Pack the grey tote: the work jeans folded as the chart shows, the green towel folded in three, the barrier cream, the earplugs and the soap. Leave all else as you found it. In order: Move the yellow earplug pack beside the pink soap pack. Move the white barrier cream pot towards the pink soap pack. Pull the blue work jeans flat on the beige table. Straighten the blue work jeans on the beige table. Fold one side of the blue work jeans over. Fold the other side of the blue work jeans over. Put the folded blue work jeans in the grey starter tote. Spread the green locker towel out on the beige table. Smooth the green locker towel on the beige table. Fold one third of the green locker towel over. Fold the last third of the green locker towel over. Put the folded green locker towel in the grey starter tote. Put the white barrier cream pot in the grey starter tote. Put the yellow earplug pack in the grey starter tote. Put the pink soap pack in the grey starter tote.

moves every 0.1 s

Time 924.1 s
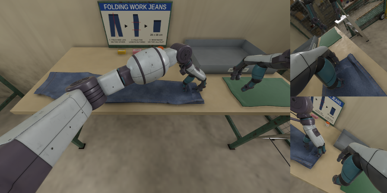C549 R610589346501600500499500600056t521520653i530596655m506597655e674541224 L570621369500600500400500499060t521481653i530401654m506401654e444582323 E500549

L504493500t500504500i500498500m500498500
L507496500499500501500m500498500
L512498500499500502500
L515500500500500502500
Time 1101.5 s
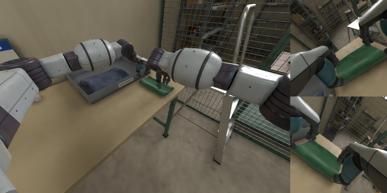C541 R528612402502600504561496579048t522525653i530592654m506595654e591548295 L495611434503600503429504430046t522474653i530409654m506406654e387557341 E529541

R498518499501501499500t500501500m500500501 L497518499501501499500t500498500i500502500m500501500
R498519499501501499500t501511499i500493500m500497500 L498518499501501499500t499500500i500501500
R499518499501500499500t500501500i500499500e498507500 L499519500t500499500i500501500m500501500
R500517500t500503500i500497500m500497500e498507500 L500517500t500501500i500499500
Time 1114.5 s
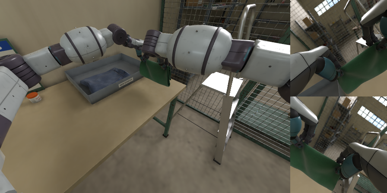C542 R531581405518596523559470575002t525550651i531573655m505571654e592531295 L498580437521596521432529433000t528451653i530429656m505437652e381553337 E529541

R496485495496500503500 L496485495497501503500
R496486495496500503500 L496485495497500503500
R496486495497500503500 L497485496497500503500
R496487496497500503500 L497487496497500503500
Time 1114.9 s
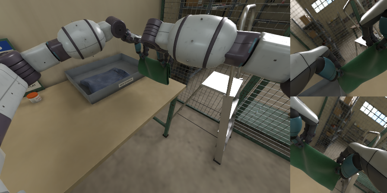C541 R529575403514597519560477577002t525550651i531573655m505571654e592529295 L496574435517597517430524432000t528451653i530429656m505437652e381551338 E529541

R498492497e499494500 L497491498
R499497499e499495500 L499497499499500501500
hold
hold
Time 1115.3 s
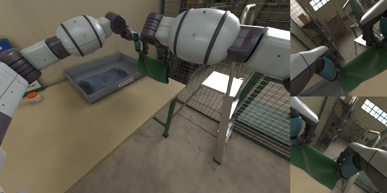C541 R528573402513598517560479577002t524550651i531573655m505571654e592527295 L495572434516598515430522432000t528451653i530429656m505437652e382550338 E529541

hold
hold
hold
B501500501
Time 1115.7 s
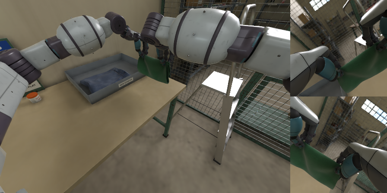C542 R528573402513598517560479577002t524550651i531573655m505571654e592527294 L495572434516598515430522432000t528451653i530429656m505437652e382550338 E529541

B506498505
B516494513
B528489523
B539485532
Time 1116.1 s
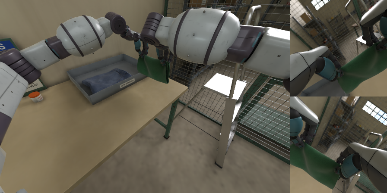C541 R528573402513598517560478577002t525550651i531573655m505571654e592528296 L496572434516598515430522432000t528451653i530429656m505437652e383550339 E529541

B548482540
B555480546
B560479550
Lt499468485 B563478553
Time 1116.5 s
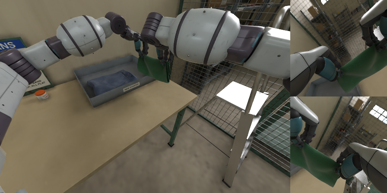C541 R528573402513598517560479577001t525550651i531573655m505571654e592527299 L495572434516598515430522432000t527451653i530429656m505437652e382550339 E529541

B565477554
B564477554
B561478551
B555480547
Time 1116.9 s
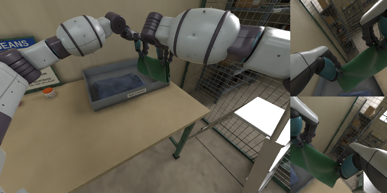C542 R528573402513598517560479577001t525550651i531573655m505570653e591527294 L495572434516598515430522432000t527451653i530429656m505437652e381550338 E529541

B548483541
B540486534
B530489525
B519492516
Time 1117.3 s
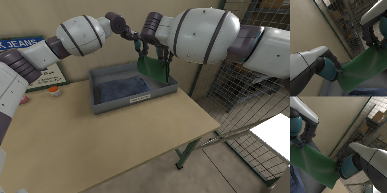C542 R528573402513598516560479577001t526550651i531573655m505570653e591527296 L495572434516598515430522432000t527451653i530429656m505437652e382550338 E529541

L499498498
hold
hold
hold
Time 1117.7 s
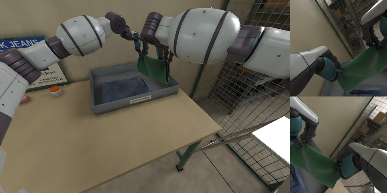C542 R528573402513598517560479577001t526550651i531573655m505570653e591527294 L495572434516598515430522432000t527451653i530429656m505437652e382550338 E529541

hold
hold
hold
hold
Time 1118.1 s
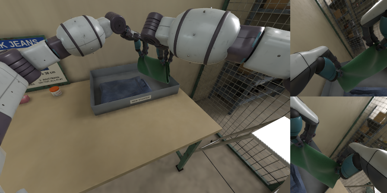C542 R528573402513598517560479577001t526550651i531573655m505570653e591527294 L495572434516598515430522432000t527451653i530429656m505437652e382550338 E529541

hold
hold
hold
hold
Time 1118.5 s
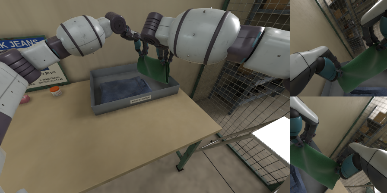C542 R528573402513598517560479577001t526550651i531573655m505570653e592527294 L495572434516598515430522432000t527451653i530429656m505437652e382550338 E529541

hold
hold
hold
hold
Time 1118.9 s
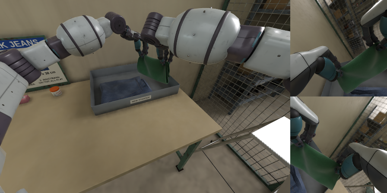C542 R528573402513598517560479577001t526550651i531573655m505570653e592527295 L495572434516598515430522432000t527451653i530429656m505437652e382550338 E529541

R502500503500502500500 L506500506500502500500
R504500507500503500500 L512500512500503501500
R506501512499505501500 L518501519499505501500
R507502514499507501500 L522502523499507501500
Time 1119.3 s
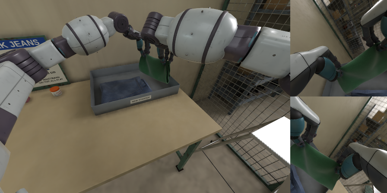C541 R530573404513598516563480575001t526550651i531573655m505570653e589528296 L499572438516598514427521435000t527451653i530429656m505437652e388551342 E529541

R508501515499508501500 L525502526499508501500
R508501515500509501500 L525502526500508502500
R508501515500509501500 L524502525500508502500e541498516
R508503514499509501500 L523502524500508502500e541496514
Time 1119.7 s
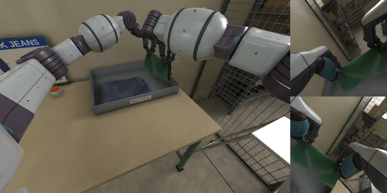C542 R533574410513598513573482566001t525550651i531573655m505570653e583529299 L509573449515598510419518444000t527451653i530429656m505437652e405551350 E529541

R508503513499509501500 L521502522500508502500e542497513
R507503512500509501500 L519503519500508502500e540496511
R507503510500509501500 L517505517500508501500m501506497
R507504508499509501500 L515504514500509501500
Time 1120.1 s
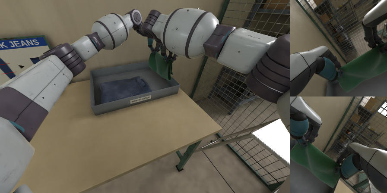C542 R536575415512599509581485556001t525550651i531572655m505570654e575530301 L517574457514599507413516454000t527451653i530429656m506437652e422550354 E529541

R506505507499509501500 L512504511500509502500
R506505506500509500500 L511505508500508502500
R505508504500506500500e490502503 L509509505499505502500
R505511502500503500500e497502501 L507512503500502501500
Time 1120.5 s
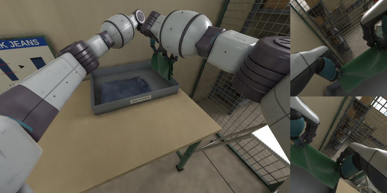C542 R538578418512599507587486547001t524550651i531572655m505571654e569532303 L522576460514599505408515464000t528451653i530429656m506437652e435548357 E529541

R505516502 L505517503
R505521502 L505521503
R504529502 L505529502
R504533502 L504532502
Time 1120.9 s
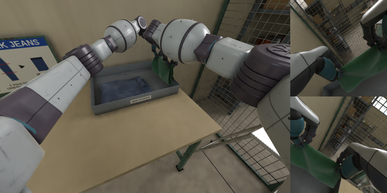C541 R540587419512599506588486546001t524550651i531572655m505571654e570536304 L524585462513599505408514465000t528451653i530429656m506437652e438552357 E529541

R504531502 L502532501
R502528501e501513500 L501528500e501510500
R501521500e500508500 L501521500
R501515499 L500514500
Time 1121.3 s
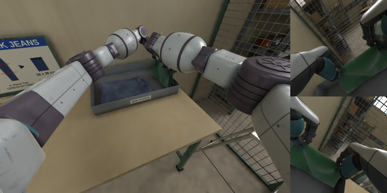C542 R541598419512599506588486546001t524550651i531572655m505571654e570542303 L525597462513599505408514465000t528451653i530429656m506437652e438557356 E529541

R501508500 L500508500500501500500
L500503500
hold
hold
hold
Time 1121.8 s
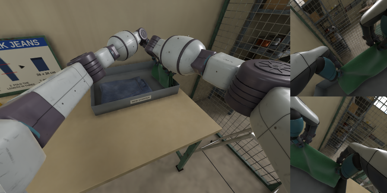C542 R542601419512599506588486546001t524550651i531572655m505571654e570543303 L525600462513599505407514465000t528451653i530429656m506437652e439558356 E529541

hold
hold
L501499499
hold
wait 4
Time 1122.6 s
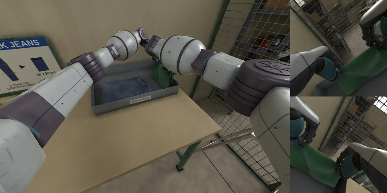C542 R542601419512599506588486546001t524550651i531572655m505571654e570543303 L525599462513599505407514465000t528451653i530429656m506437652e439558356 E529541

R497501499 L497502499
R495502498501500499500 L494503498500500499500
R492504497501500498500 L491505497500500497500
R490506496501500497500 L490506497501500497500
